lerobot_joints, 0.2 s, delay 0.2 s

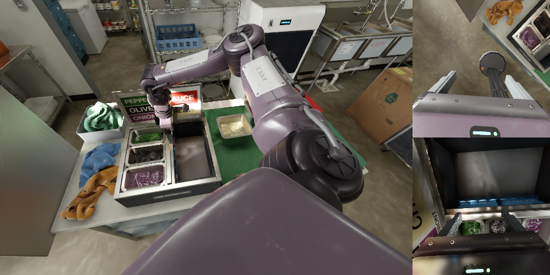R joints 102 41 -122 82 -67 12 76, 544 -280 176, -1 0 -100, -82 58 0, 88. L joints 0 146 32 114 -81 62 137, 366 252 535, 0 0 -100, 0 -100 0, 110. Torso joints 926. Base. Head -47 52. Camera 108 -55 730, 42 -45 -79, -73 -68 0
{"right_j1.pos": 101.8, "right_j2.pos": 41.0, "right_j3.pos": -122.0, "right_j4.pos": 82.3, "right_j5.pos": -67.2, "right_j6.pos": 11.9, "right_j7.pos": 76.4, "right_grip.pos": 80, "left_j1.pos": 0.4, "left_j2.pos": 146.3, "left_j3.pos": 32.4, "left_j4.pos": 114.5, "left_j5.pos": -81.3, "left_j6.pos": 62.0, "left_j7.pos": 137.3, "left_grip.pos": 100, "t1.pos": 926.1, "forward.pos": 0.0, "left.pos": 0.0, "turn_left.pos": 0.0, "pan.pos": -46.9, "tilt.pos": 51.6}

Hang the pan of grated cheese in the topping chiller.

{"right_j1.pos": 102.1, "right_j2.pos": 42.3, "right_j3.pos": -122.1, "right_j4.pos": 83.3, "right_j5.pos": -67.1, "right_j6.pos": 11.6, "right_j7.pos": 76.1, "right_grip.pos": 80, "left_j1.pos": 0.9, "left_j2.pos": 146.5, "left_j3.pos": 33.6, "left_j4.pos": 115.3, "left_j5.pos": -81.4, "left_j6.pos": 62.5, "left_j7.pos": 138.6, "left_grip.pos": 100, "t1.pos": 926.1, "forward.pos": -28.5, "left.pos": -43.1, "turn_left.pos": -0.4, "pan.pos": -46.9, "tilt.pos": 51.6}
